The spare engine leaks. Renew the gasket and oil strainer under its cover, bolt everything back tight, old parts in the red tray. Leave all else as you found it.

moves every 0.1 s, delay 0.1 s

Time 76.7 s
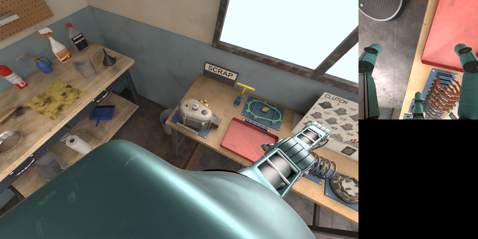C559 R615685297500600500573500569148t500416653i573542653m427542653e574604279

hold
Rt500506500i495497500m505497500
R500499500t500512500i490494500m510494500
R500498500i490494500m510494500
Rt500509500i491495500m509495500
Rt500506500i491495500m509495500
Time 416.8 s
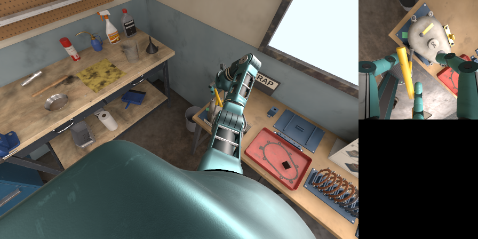C559 R559654378511599505585494448078t500452653i541524652m459523652e540610307

R501500494500532500500t500501500
R500500494500533500500m500500501
R499500495500533500500
R499500495500533500500t500502500
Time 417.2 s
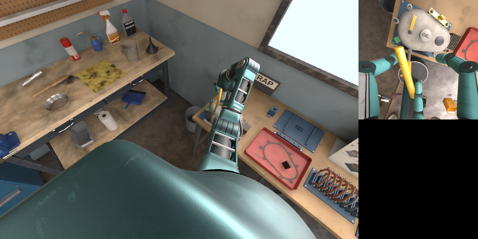C559 R561654376512599500553494415078t500452653i541524652m460523652e537617304

R499500495500533499500
R498500495500534499500t500503499m499501500
R496500495500534500500t500504499
R497501496501531500500
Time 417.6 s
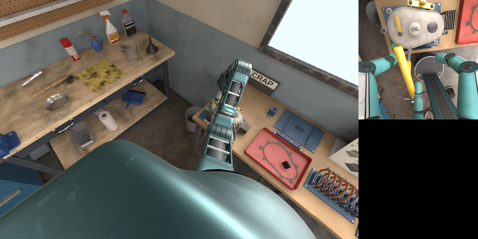C559 R560654373511599495509494401078t500451653i541524652m460523653e532621302

R498500499500520499500t500505499m498501500
R499500500t500506500
hold
Rt500507500m497502500
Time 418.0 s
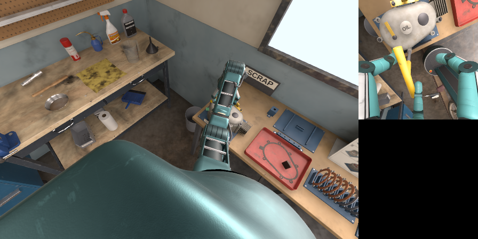C559 R559654372509599492482494402078t500450652i541524652m460523653e530622302

R500500502500499500500t500504499i502501500m495503500
R501500503500488500500m494503500
R502499505500477500500m494503500
R503493504500478500500
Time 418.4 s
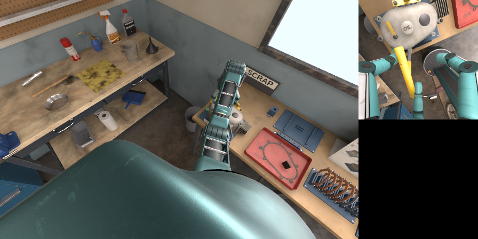C559 R559654372510599493489494401079t500453652i542524652m458524653e530622302

R502487502500484500500t500498501m499500500
R501481501500492500500t500497501m502499500
R499479501500494500500t500499501i498499500
R495487502500485502500m504498500
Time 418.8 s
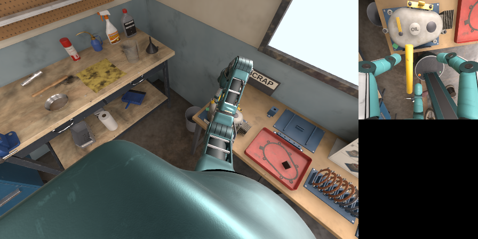C559 R560650374511599496514494401082t500452652i543525652m455526653e533619303

R490496503500473504500t500504499i495497499m504498499
R488501505499467505500t500510498i488493498m512493498
R488501505499465505500t500501500i498499500m502499500
R488501505499465505500t500497501i503502501
